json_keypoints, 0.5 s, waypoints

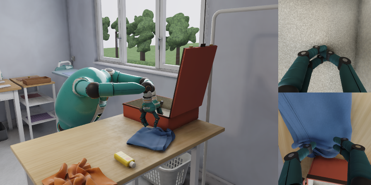R 599 -319 84, 10 3 -99, -95 30 -9, 45, tips 0 -31 146, 12 31 147, -12 31 147. L 598 -64 18, 32 -18 -93, -49 -87 0, 0, tips 0 -5 139, 12 -2 145, -12 11 137. Base. Camera 909 -1606 624, -27 93 -25, 96 28 -1
{"right": {"points": [586.7, -322.4, 203.1, 629.8, -328.6, 86.6, 568.1, -309.4, 80.9], "thumb": [0.0, -31.4, 145.7], "index": [11.5, 30.7, 147.0], "middle": [-11.5, 30.6, 146.9]}, "left": {"points": [559.1, -42.4, 129.6, 592.9, -73.1, 18.2, 602.8, -55.7, 18.2], "thumb": [0.0, -4.7, 139.0], "index": [11.5, -1.9, 145.0], "middle": [-11.5, 10.5, 136.8]}, "base": [0.0, 0.0, 0.000]}

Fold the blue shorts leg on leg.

{"right": {"points": [530.9, -331.6, 190.5, 578.3, -340.6, 75.9, 515.4, -325.0, 67.3], "thumb": [0.0, -31.7, 145.8], "index": [11.5, 30.9, 147.1], "middle": [-11.5, 31.5, 146.8]}, "left": {"points": [560.3, -40.5, 108.4, 592.4, -69.4, -4.0, 602.5, -51.4, -3.9], "thumb": [0.0, -0.7, 143.1], "index": [11.5, -0.9, 145.0], "middle": [-11.5, 0.5, 144.8]}}
